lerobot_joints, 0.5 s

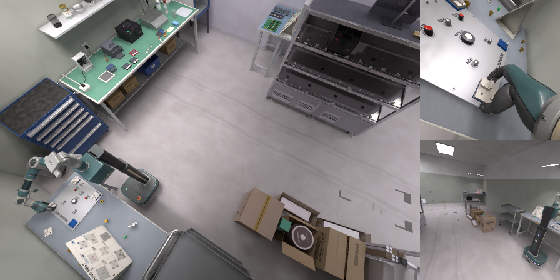R joints 73 60 -88 74 123 -70 -87, 527 -285 888, -2 0 -100, -1 100 0, 64, tips 14 8 125, 24 87 126, 7 87 125, -10 43 57, -22 41 51. Torso joints 723. Base. Camera -134 1008 2585, -36 -21 -91, -52 85 1
{"j1.pos": 72.8, "j2.pos": 59.6, "j3.pos": -88.1, "j4.pos": 74.3, "j5.pos": 123.4, "j6.pos": -70.4, "j7.pos": -86.6, "grip.pos": 66, "thumb_x.pos": 14.3, "thumb_y.pos": 8.3, "thumb_z.pos": 124.7, "index_x.pos": 23.5, "index_y.pos": 86.8, "index_z.pos": 126.2, "middle_x.pos": 6.6, "middle_y.pos": 86.9, "middle_z.pos": 125.4, "ring_x.pos": -10.3, "ring_y.pos": 42.5, "ring_z.pos": 56.7, "little_x.pos": -22.0, "little_y.pos": 41.4, "little_z.pos": 51.4, "t1.pos": 723.0, "forward.pos": 0.0, "left.pos": 0.0, "turn_left.pos": 0.0}

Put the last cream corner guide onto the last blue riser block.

{"j1.pos": 72.9, "j2.pos": 59.6, "j3.pos": -88.1, "j4.pos": 74.3, "j5.pos": 123.4, "j6.pos": -70.4, "j7.pos": -86.6, "grip.pos": 79, "thumb_x.pos": 14.3, "thumb_y.pos": 1.9, "thumb_z.pos": 124.6, "index_x.pos": 23.5, "index_y.pos": 91.8, "index_z.pos": 125.2, "middle_x.pos": 6.6, "middle_y.pos": 91.8, "middle_z.pos": 125.4, "ring_x.pos": -10.3, "ring_y.pos": 40.5, "ring_z.pos": 63.7, "little_x.pos": -21.5, "little_y.pos": 39.5, "little_z.pos": 58.5, "t1.pos": 723.0, "forward.pos": 0.0, "left.pos": 0.0, "turn_left.pos": 0.0}
